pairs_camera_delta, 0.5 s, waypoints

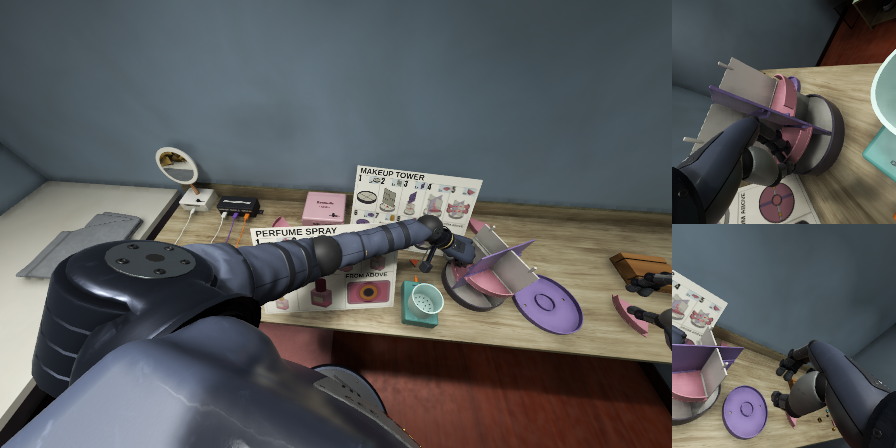R 540 136 399, 20 28 94, 43 -89 17, 22, tips 15 28 125, 23 65 125, 6 65 126, -10 40 66, -21 39 60. L 390 121 739, 26 37 89, -90 -25 36, 2, tips 14 -38 124, 24 -55 125, 5 -55 125, -10 -43 55, -22 -42 51. Base. Head 34 51. Camera 758, 0 -62 -78

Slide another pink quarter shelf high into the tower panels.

R: position x=+0 y=+0 z=+0 grip=+1 thumb thumb_x=+0 thumb_y=+0 thumb_z=+0 middle middle_x=+0 middle_y=+0 middle_z=+0 ring ring_x=+0 ring_y=+0 ring_z=+0 little little_x=+0 little_y=+0 little_z=-1 | L: position x=+0 y=+0 z=+0 grip=+22 thumb thumb_x=+1 thumb_y=+11 thumb_z=+0 index index_x=+0 index_y=-11 index_z=+0 middle middle_x=+1 middle_y=-11 middle_z=+0 ring ring_x=+0 ring_y=+3 ring_z=+5 little little_x=+0 little_y=+2 little_z=+5 | base forward=+0 left=+0 turn_left=+0.0
